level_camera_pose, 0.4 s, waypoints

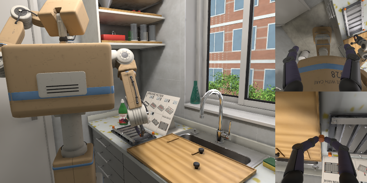R 3 474 1117, 21 98 1, -49 10 86, 12, tips 0 -14 145, 0 15 146. L -414 48 1151, 0 100 0, 98 0 20, 126, tips 0 75 146, 0 -74 147. Base. Camera 552, -1 17 99, 100 4 0
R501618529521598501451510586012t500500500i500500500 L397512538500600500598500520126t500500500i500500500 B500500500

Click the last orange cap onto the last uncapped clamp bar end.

R487620532517598511444500583000t500513494i500480492
